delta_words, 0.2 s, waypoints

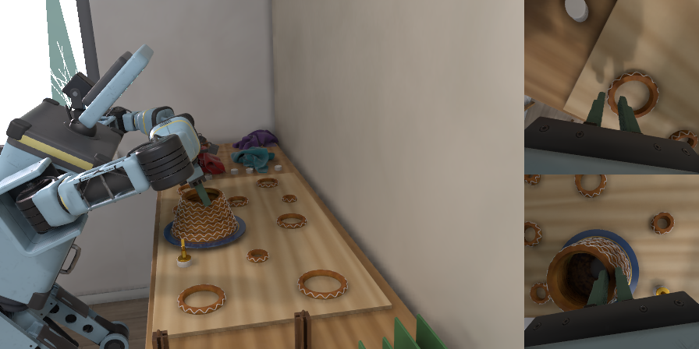R -180 515 1297, 32 94 11, 34 0 -94, 15. L -308 599 1747, -1 100 0, 48 1 -88, 24. Base. Camera 652, -1 32 95, 100 4 0

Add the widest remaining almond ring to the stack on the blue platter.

R down 1 tipaway 0 open 11 L right 0 cw 1 B499501500
